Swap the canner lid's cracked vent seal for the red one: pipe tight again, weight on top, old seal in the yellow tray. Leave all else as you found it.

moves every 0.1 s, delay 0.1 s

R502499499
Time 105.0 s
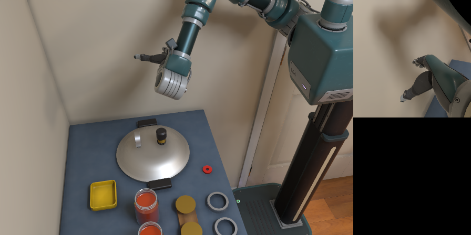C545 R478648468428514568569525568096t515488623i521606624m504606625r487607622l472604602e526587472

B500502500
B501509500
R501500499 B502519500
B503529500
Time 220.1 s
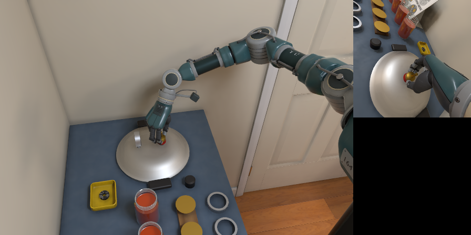C545 R485722445501600500436501423022t515529624i524566625m506566625r490542557l478541551e572642478

R501499499500534501500t502517495r500501499
R501499499500531500500
R501499499500529500500
R501499499500528500500
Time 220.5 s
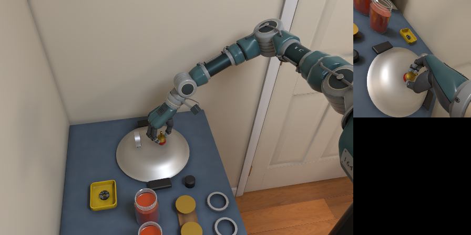C545 R485722445501600500412501453022t515529624i524566625m506566625r490542556l478542551e576639480

R501499499500527500500
R501499499500529500500
R501499499500534500500
R501499500500537500500
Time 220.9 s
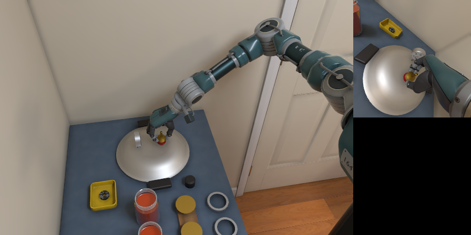C545 R485722444501600500400501492022t515529624i524566625m506566625r490542556l478542551e577638480

R501499500500541500500
R501499500500549500500
R501499500500555500500e472521484
R501499500500558500500
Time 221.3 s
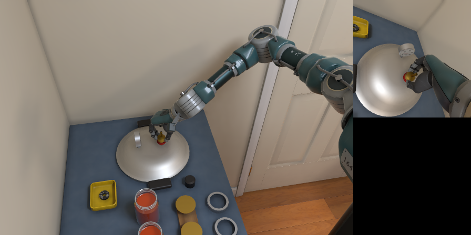C545 R485722444500600499415501553022t516529624i524566625m506565625r490542556l478542551e572643478

R501499501500559499500
R501499501500559499500
R501499501500559499500
R502499500500559499500e467519467
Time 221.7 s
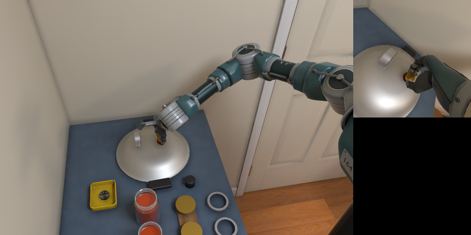C545 R485722444499600499493501600022t515528624i524565625m506565624r490542556l478542551e556656465

R502499500500548499500
R502499500500526499500
hold
hold
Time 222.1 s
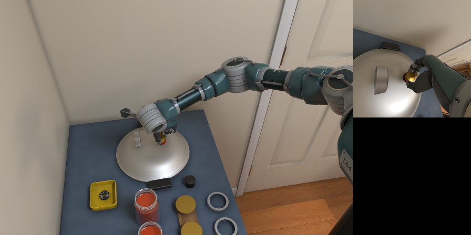C545 R485722444499600499536501593022t515528624i524565625m506565624r490542556l478542551e549659458

R502499499500500500500
Rt501519494m501494498
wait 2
R502499500500496500500t500517495m500494498
R502499501500489499500t500508498i499497499m500497499
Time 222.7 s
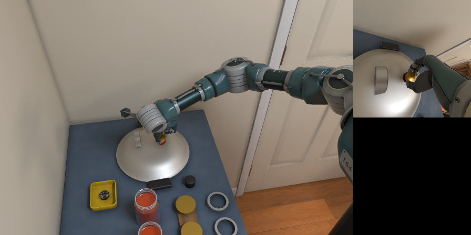C545 R485722444499600500536501593022t515528624i524566625m507565625r490542556l478542551e549659458

R502499501500471499500t500499500i500501500m499500500
R501499501500454500500t500499500m500501500
R502499500500444500500t500499500i500502500m500502500
R502500500500441500500t499499500i500503500m500503500
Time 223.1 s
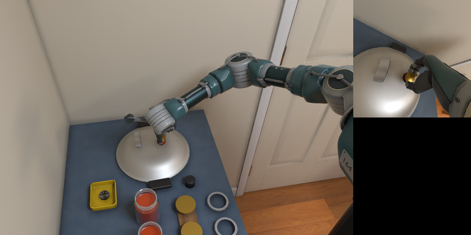C545 R485722445500600500500500600025t516525624i524566625m506565625r490542556l478542551e554657463

R501500499500441500500t499498499i500504500m500504500
R501500498500441500500t499491499i500510500m500510500r500500503l500499501e534471526
R502500498500441500500t499490499i500508500r500499504l501498505
R502499498499443501500t500494500m500507500r500500505l500499504
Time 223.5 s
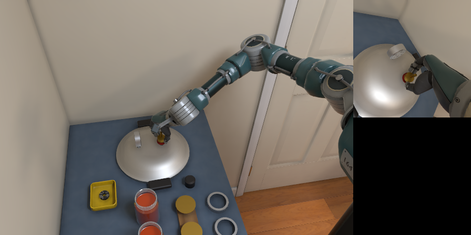C545 R485722445501600500427501568035t515521624i524572625m506571625r490542557l478541551e567647475

R502499498499451501500r500500504l500499503
R501499498499460501500t500501501r500500503l500500502
R501499498499465501500
R501498499499468501500r500500502l500500502
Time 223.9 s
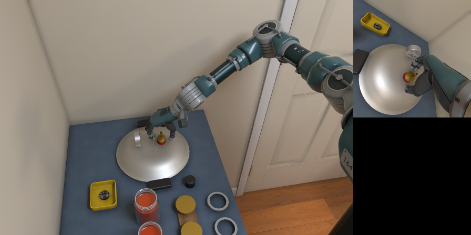C545 R485722445502600500400501505047t515515624i524577625m506578625r490542562l478540556e576639480

R501498500500470501500r500500502
R501498499500472501500l500500502
R500499499500473501500r500499501
R500499499500471501500r500499501l501500501
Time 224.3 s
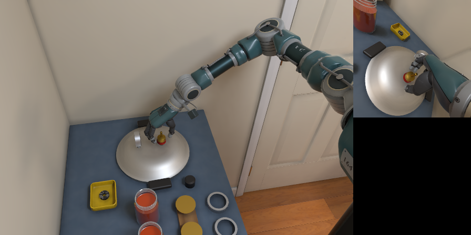C545 R485722445501600500407501463046t515516625i524577625m506578625r490542565l478540558e577638480

R501499498500468500500
R501498497500466500500r500499501
R501498497500463501500
R501499499500456501500
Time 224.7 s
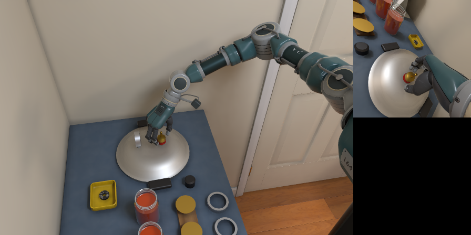C545 R485722445501600501432501427046t515516625i524577625m506578625r490541566l479540559e573642479

R502499499500448500500
R501499499500443500500
R501499499501442501500
R502500499501442500500e451507459
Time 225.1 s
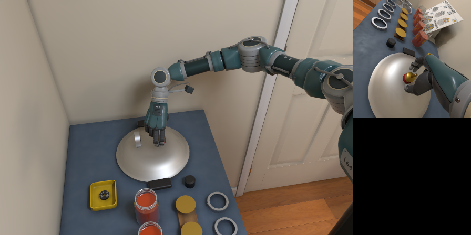C545 R485722445500600500495500400046t515516625i524577625m506578625r490540566l479540559e560650470

R503499499502442500500
R502498500502442500500
R502499500502446500500
R501499500502465500500
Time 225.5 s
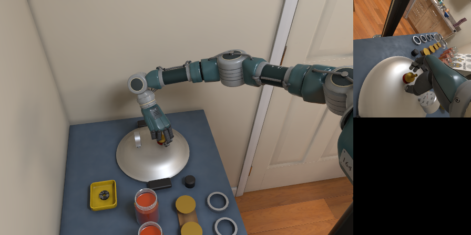C545 R485722444499600499570500429046t515516625i524577625m506578625r490540566l479540559e543652455

R502499501502486500500
hold
R502499500
hold
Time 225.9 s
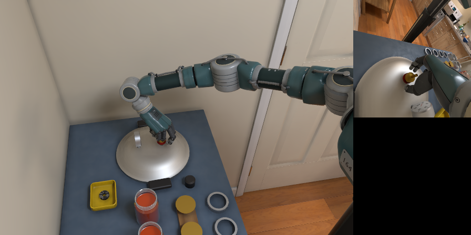C545 R485722445499600500588500453046t515516625i524577625m506578625r490540566l479540559e539652450

hold
hold
R501499499
hold
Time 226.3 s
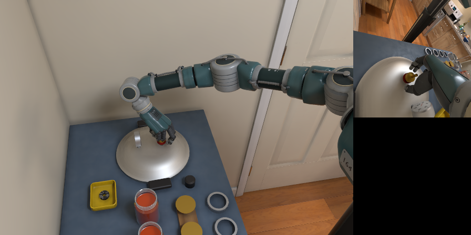C545 R485722445500600500588501453046t515516625i524577625m506578625r490540566l479540559e539652450

hold
hold
Rt500506500i500495501m500495501
Rt500512500i500490501m500490501
Rt500512500i500488500m500488500
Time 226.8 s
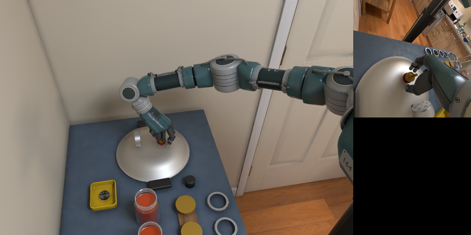C545 R485722445499600500588501453041t515519625i524575626m506575625r490540566l479540559e539652449

Rt500503499i500498499m500498499
Rt501509498i499495499m500495498r500500498l500500499
Rt501516495i499492498m500492497r500500497l500500497
Rt502520494i499489498m500490497r500500497
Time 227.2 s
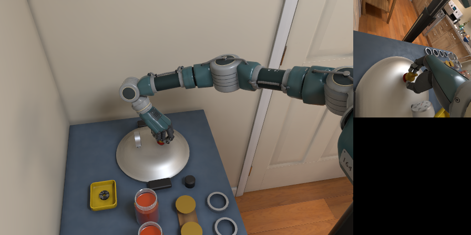C545 R485722445499600500588501453024t515528624i523567625m506567625r490540565l479540559e539652450

Rr500500497l501500498
R502499498500512500500r500500497l501501498
R502499498500534500500r500500497l501501498e511500514
R502499499499551500500r500500497l500500498
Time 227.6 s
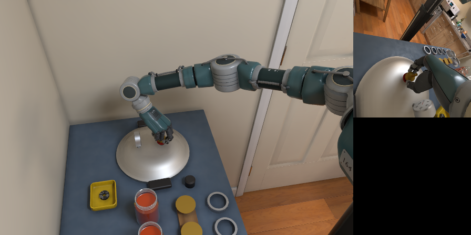C545 R485722444500600501582501443022t515529624i524565625m507566624r490540561l479540555e539652450

R502499499499558500500r500500497l500500498
R502498499499559500500
R501498498499559500500r500501498l500501498e544492538
R501498498499559500500
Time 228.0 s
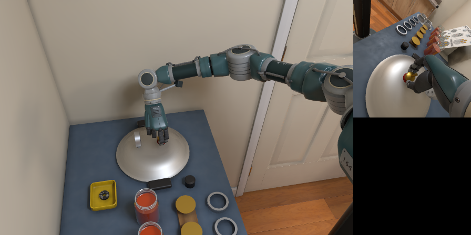C545 R485723445501600501515501401022t514529624i524565625m507566625r490540558l479540553e553652464

R501498498499559501500
R501498498499553501500r499501499l500501499
R501499498500543501500
R500499499500537500500
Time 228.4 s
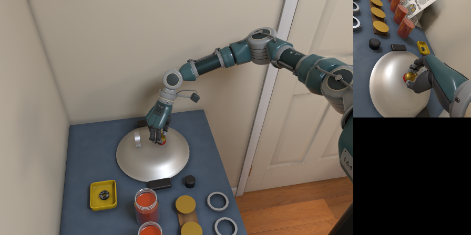C545 R485722445501600500441501419021t514529624i524565625m507566625r490541557l478542551e571645477

R500499499500534500500t504518494r500502499
R501499499500531501500
R501499499500528501500
R501499499499527500500
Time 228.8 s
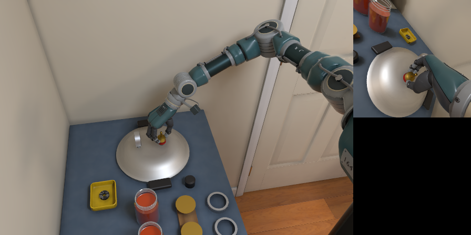C545 R485722445501600500411501454021t515529624i524565625m507566624r490543556l478542551e576639480

R501499499500528500500
R501499498500530500500
R501500499500533500500
R501499499500535500500
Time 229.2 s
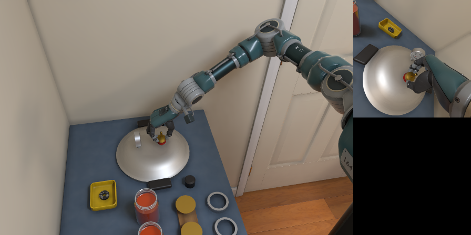C545 R485722444501600500400501493021t515529624i524565625m507566624r490543556l478542551e577639480

R500499499500540500500
R500500500500549500500
R501500500500556500500e471523483
R501499500500559499500
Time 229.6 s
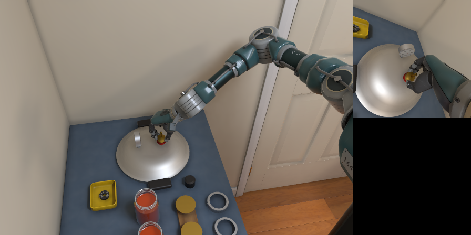C545 R485722444500600499415500553021t515529624i524565625m507566624r490543556l478542551e573644478

R500499501500559499500
R501500501500559499500
R501499501500559498500e465523467
R501499500500559498500
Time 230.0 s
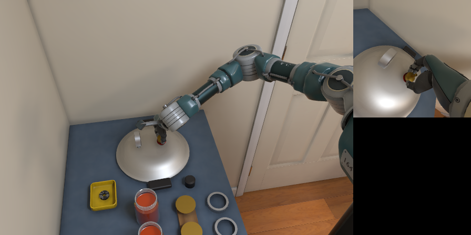C545 R485722444498600499482501598022t515528624i524564625m507565624r490543556l478542551e559655468

R502499500501548498500
R502499500501527499500
R502499500500509499500
hold
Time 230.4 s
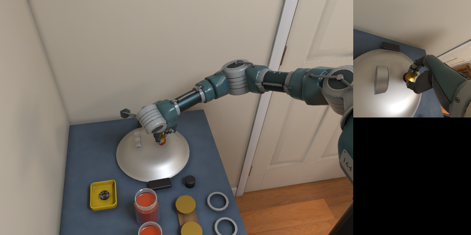C545 R485722444499600500536500593021t514528624i524564625m507565624r490543556l478542551e550661457

hold
R502499500500496500500t502511497i499496498m500497499
R502499500500489500500t500501500i500499500m500499500
R502499501500472499500t500499500i500501500m500501500
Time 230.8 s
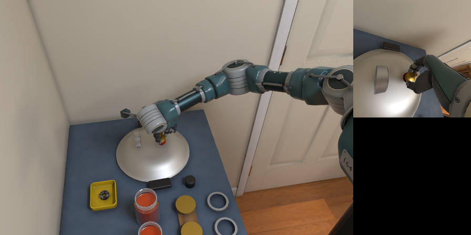C545 R485722444499600500532500595022t515528624i524565625m506565624r490543556l478542551e550661457

R501499501500454499500t500499500i500501500m500502500e522482527
R502500500500444500500t500499500i500502500m500502500
R503500499500442500500t499499500i500503500m500503500
R503500499500442499500t499493499i500509500m500508500r500499502l500499501
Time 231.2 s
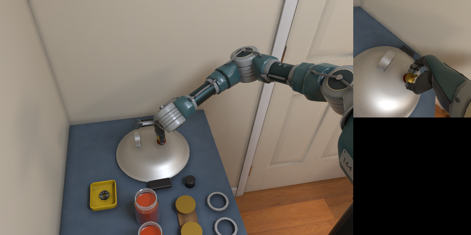C545 R485722445499600500469500595028t515524624i524566625m506567624r490543556l478542551e558655466

R502499499500442500500t499490499i500510500m500509500r500498506l501498505
R501499498500442500500t500492500m500507501r500499504l500499503
R502499498500444500500t500497501r500499502l501498505
R501499498499452501500r500498504l500499504
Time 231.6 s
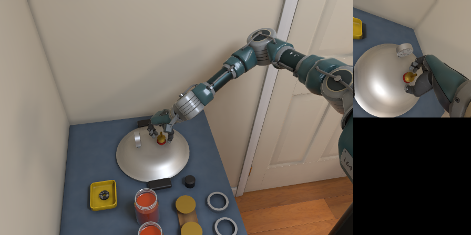C545 R485722444501600500409501542046t515515624i524577625m506576625r490541561l478540555e571645477

R501500499499461501500t500501500m500501500e511482507
R501499500499465500500
R500498500500468501500r500500502l501500501
R501499500500471501500
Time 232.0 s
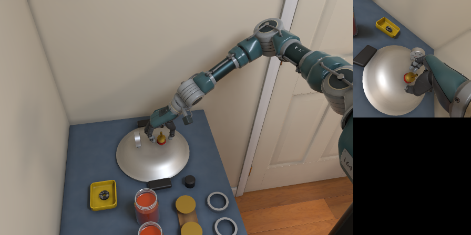C545 R485722444501600500401501486046t515516624i524577625m506578625r490539564l478539559e576638480

R501499499500473501500r500501501
R501499499499473500500r500501501
R501499499500471500500
R501499499500468501500
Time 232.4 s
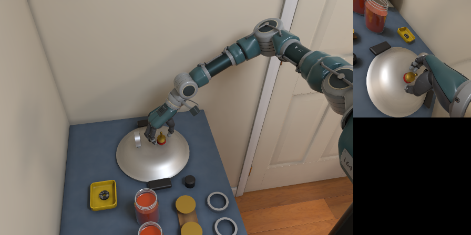C545 R485723444501600500414501449046t515516624i524577625m506578625r490540566l479539559e576638480

R501498498500466501500
R501498497500464501500
R501498498500456500500
R501499499500447500500e462520476
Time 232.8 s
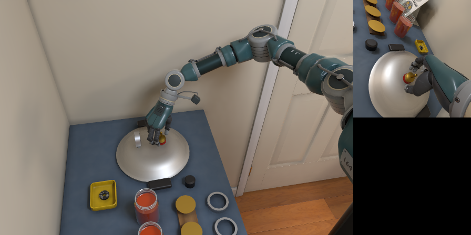C545 R485722444500600501448501414046t515516624i524577625m506578625r490540566l479539559e571642478

R500499499500443501500
R501500499501442501500
R502500499501442500500
R502499499502442500500
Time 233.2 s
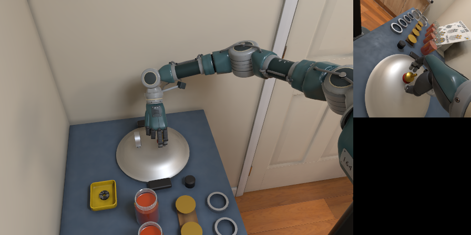C545 R485723444499600499526500403046t515516624i524577625m506578625r490540566l479539559e555650466

R502499499502442500500e458499457
R503499500502446500500
R502498501502465500500
R502499501502486499500
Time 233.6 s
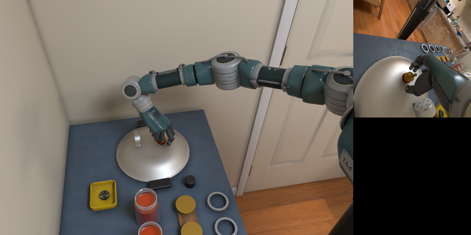C545 R485723444499600498586500449046t515516624i524577625m506578625r490540566l479539559e540651451

hold
hold
hold
hold
R503499500
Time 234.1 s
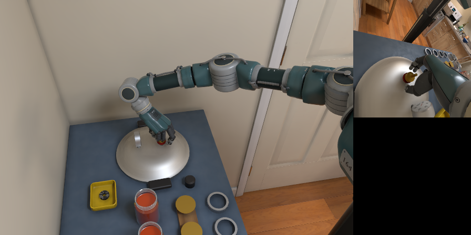C545 R485722444500600500589500454046t515516624i524577625m506578625r490540566l479539559e538651449

hold
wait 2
Rt500502500i500497500m500497500
Rt500508500i500492500m500492500
Rt500512500i500488500m500488500
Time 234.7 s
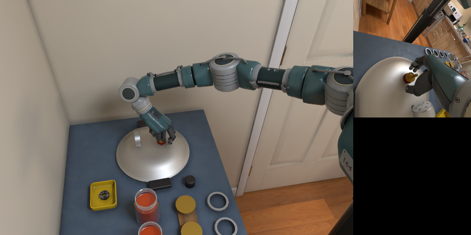C545 R485723445500600500589500454046t515516624i524576625m506577625r490540566l479539559e538651449

Rt500511500i500490500m500489500
Rt500505500i500495500m500495500
Rt500499500i499500500m500499500
Rt501506498i499497499m500497498r500500499l500500499
Rt502514496i499493498m499493497r500500497l500500497
R502499499500504501500t502519494i499491497m499491496
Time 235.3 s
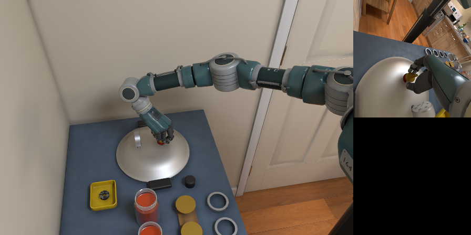C545 R485722445500600500589500454025t515525624i524566625m507566626r490540566l479539559e538651449

R502499499500523501500t502517495r500500497
R502499498500544500500t501518495i498490497m500490496r500500497l501501498
R501498499500556500500m500491497l501501498e529500532
R501498499499558500500r500500497l501501498
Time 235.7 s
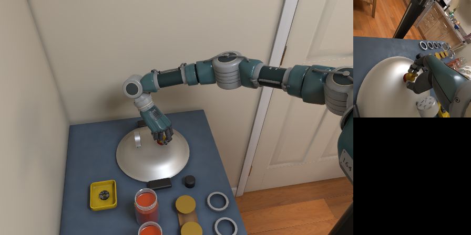C545 R485723445500600501570501429022t515527624i524564625m506565625r490540562l479539556e543651454

R501498499499559500500r500500497l500500498
R500498498499559500500
R500498499499559501500r500501497l500500498e546481533
R500498499500557501500
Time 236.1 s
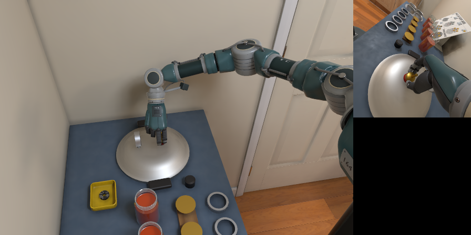C545 R485723445502600501494501400022t515528624i524565625m506565625r491540559l479540553e560649470

R501498499500549501500
R501499500500540501500t501517495r499501499l500501499
R501499500499535501500
R501499500500532500500
